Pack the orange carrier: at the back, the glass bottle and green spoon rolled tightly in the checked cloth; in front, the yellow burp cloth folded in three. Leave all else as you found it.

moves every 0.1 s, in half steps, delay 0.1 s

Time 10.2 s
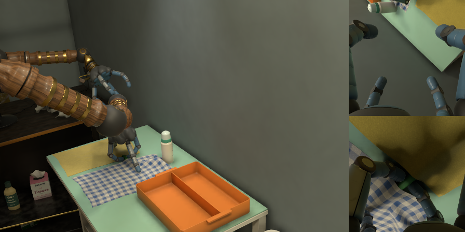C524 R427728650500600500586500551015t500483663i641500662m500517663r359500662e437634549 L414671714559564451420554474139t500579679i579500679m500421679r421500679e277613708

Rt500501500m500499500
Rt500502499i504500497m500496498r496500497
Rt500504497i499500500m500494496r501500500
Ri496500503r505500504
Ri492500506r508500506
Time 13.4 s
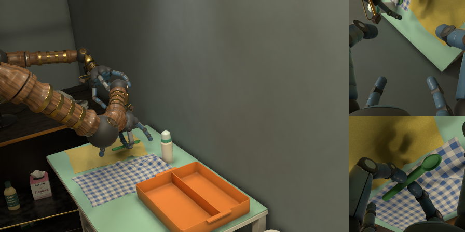C524 R430712652499600500551500414010t500486662i622500674m500515662r378500674e429643547 L415671714559564451420554474139t500579679i579500679m500421679r421500679e277613708

R491498470500470500500
R480496444500442500500e516508454
R477496433500434500500e521506445
R479494434500432500500e521500448
R479496434499432502500e523498449
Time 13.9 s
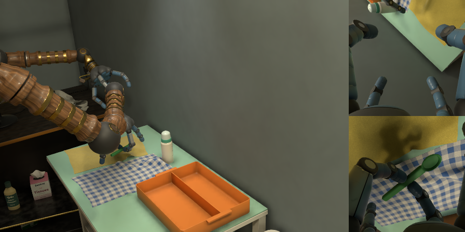C524 R426712641500600500581500441010t500486662i622500674m500515662r378500674e432644538 L415671714559564451420554474139t500579679i579500679m500421679r421500679e277613708

R479496434497432501500e525494450
R479498434497432501500e526488453
R478498436497434501500e528484454
R479502434499434502500e529482454
R481508435499432502500e531478455
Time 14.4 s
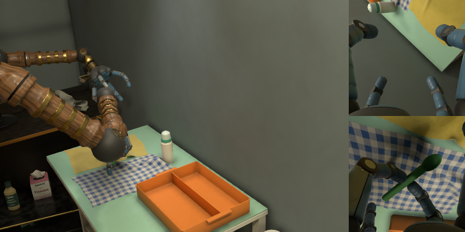C524 R420711624501600500600499501010t500486662i622500674m500515662r378500674e438643522 L415671714559564451420554474139t500579679i579500679m500421679r421500679e277613708

R481518439497432501500e527476462
R483532448497438501500e522476471
R488548464497460501500e510492482
R494556481e494508494
R498544492499498502500
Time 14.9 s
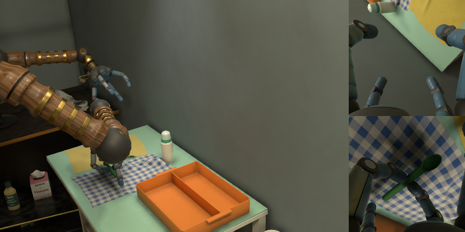C524 R417720611501600500587499549010t500486662i622500674m500515662r378500674e444638511 L415671714559564451420554474139t500579679i579500679m500421679r421500679e277613708

R499526497
R497518496
R497518496t500502499i499500500m500496498
Rt500501499m500499499
Rt500499500i500499500m500501500
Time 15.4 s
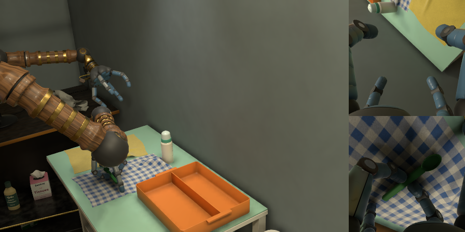C524 R416726611500600500587500549010t500486663i622500674m500515663r378500673e442641511 L414671714559564451420554474139t500579679i579500679m500421679r421500679e277613708

Rt500499500i500499500m500501500
R500514496t500498500i499500501m500502500
Rt500497499i499500501m500502499
Rt500494500i505500498m500505500r497500499
Rt500492500i509500495m500507500r489500494
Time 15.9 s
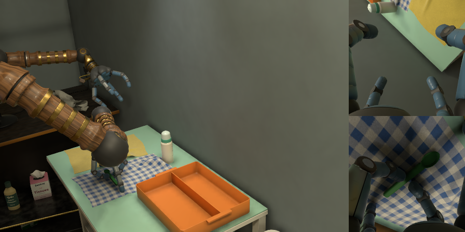C524 R416726611500600500587500549016t500482662i622500674m500518662r378500673e442641511 L415671714559564451420554474139t500579679i579500679m500421679r421500679e278613708

Ri516500490r483500490
Ri525500482r482500488
R499504497i524500481r479500483
R498472499i514500488r487500488
R499446497i501500499r496500496
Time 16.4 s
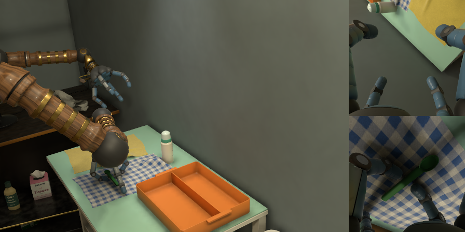C524 R416727611500600500587500549030t500475662i649500655m500525663r353500656e442641511 L415671714559564451420554474139t500579679i579500679m500421679r421500679e277613708

R500436496i496500504e519478506
R499432497e521476507
R498416499e522474510
R499408497i499500500e523472512
R501438498
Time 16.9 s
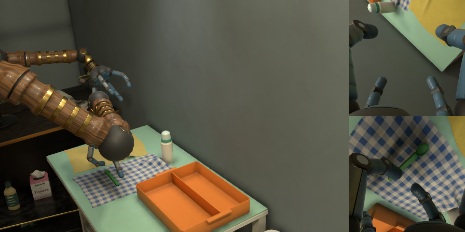C524 R416707611500600500587500549030t500475662i646500657m500525663r357500660e446636511 L415671714559564451420554474139t500579679i579500679m500421679r421500679e277613708

R498478499i501500499
Ri505500496
R499500497i505500496
Ri502500498
hold
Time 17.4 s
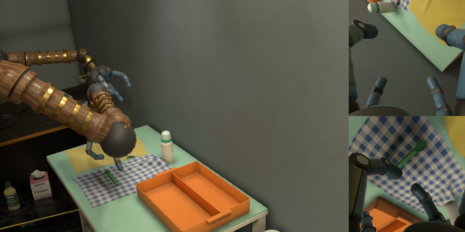C524 R416702611500600500587500549030t500475662i646500657m500525663r357500660e448633512 L415671714559564451420554474139t500579679i579500679m500421679r421500679e277613708

Rt500496503i501500499m500504503
Rt500479513m500520512
Rt500451520m500547519
Rt500436514m500566514r497500497
Rt500445502m500559503
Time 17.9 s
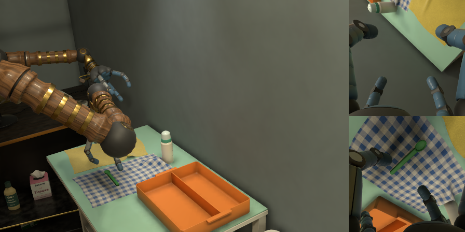C524 R416702611500600500587500549100t500438681i645500659m500558680r357500660e448633512 L415671714559564451420554474139t500579679i579500679m500421679r421500679e277613708

Rt500464496m500538497r497500497
Rm500519496r497500497
hold
Rt500498499r497500497
R502498483500488500500t500511500i501500499m500495500 L511498479
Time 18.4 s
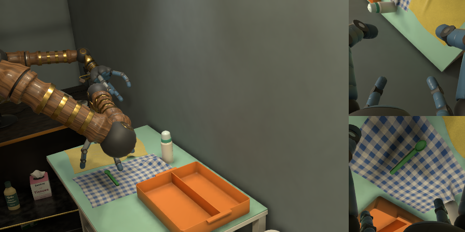C524 R416702611500600500587500549196t500390679i645500659m500609679r358500661e448633512 L415671714559564451420554474139t500579679i579500679m500421679r421500679e277613708

R505494457500464500500t500515500m500489500r496500496 L534500450e523504503
R509492437500446500500m500489500 L551500427e532504504
R512492432500442500500t500506499i502500498m500490499 L555500420e537504504
R512492432500442500500t500504499m500489499 L553502419e539506503
R510492435499442502500t500504500m500489500 L551502423e542508502
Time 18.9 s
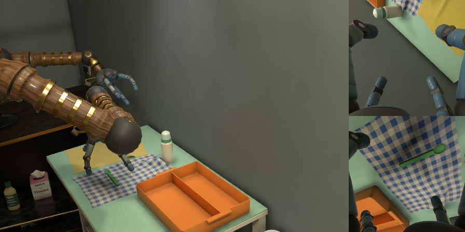C524 R418700598501600500560499580168t500406679i643500660m500594679r359500662e454626502 L426672699559564451420554474139t500579679i579500679m500421679r421500679e282613708

R510490435499442502500t500506500m500488500 L553500424e546506502
R510492435499442502500t500507500m500487500 L553500424e551506503
R509492432497442501500t500508500m500488500 L554502422e554506502
R510492432498444499500t500508500m500488500 L554506422e556506501
R509492434500444500500t500508500m500488500 L555508423e561508497
